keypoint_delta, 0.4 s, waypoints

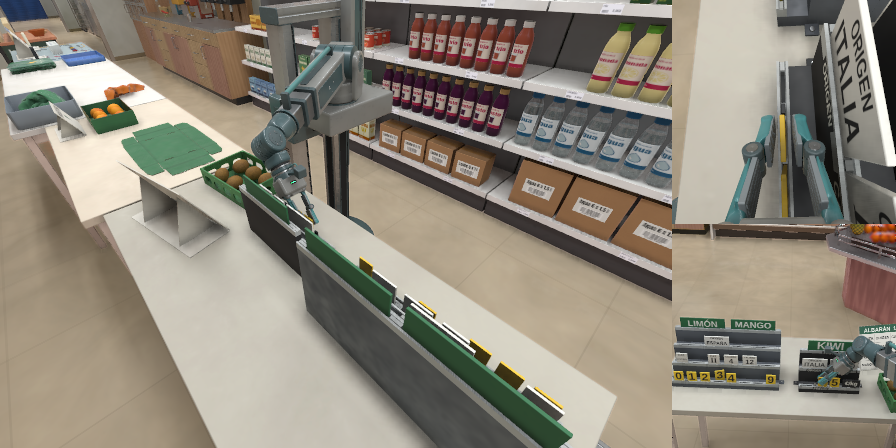R -90 527 650, 43 76 -49, -75 0 -66, 17. Camera 594, -2 64 77, 100 3 0

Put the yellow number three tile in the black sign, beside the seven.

R514449491
